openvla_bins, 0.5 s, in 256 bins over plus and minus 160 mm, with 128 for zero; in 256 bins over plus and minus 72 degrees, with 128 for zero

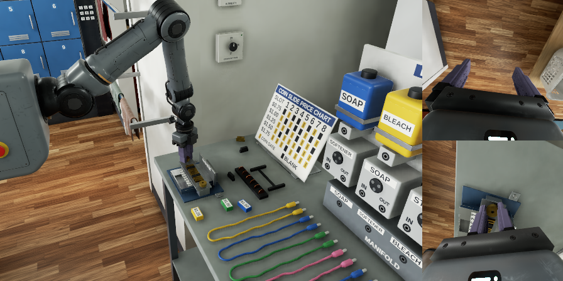R -98 67 1320, 1 86 51, 63 -40 67, 24. L -864 9 1475, 1 86 51, -93 19 -31, 94. Base. Camera 786, -1 -86 -51

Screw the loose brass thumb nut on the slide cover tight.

128 128 127 129 216 180 1 128 128 128 128 128 128 255 128 128 128
